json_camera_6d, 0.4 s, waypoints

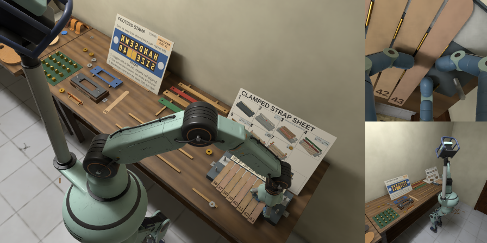R 330 335 1134, 2 62 78, 77 49 -41, 30, tips 0 -26 133, 18 12 132, -18 12 132. Base. Camera 1954, 0 -61 -79
{"arm": {"position": [0.330, 0.335, 1.134], "rotation": [0.636, -0.614, 0.468, 0.771, 0.487, -0.410], "gripper": 0.030, "thumb": [0.000, -0.026, 0.133], "index": [0.018, 0.012, 0.132], "middle": [-0.018, 0.012, 0.132]}, "base": [0.000, 0.000, 0.000]}

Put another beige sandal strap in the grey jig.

{"arm": {"position": [0.330, 0.336, 1.135], "rotation": [0.636, -0.613, 0.468, 0.771, 0.486, -0.412], "gripper": 0.044, "thumb": [0.000, -0.034, 0.133], "index": [0.027, 0.017, 0.132], "middle": [-0.026, 0.016, 0.132]}, "base": [0.000, 0.000, 0.000]}
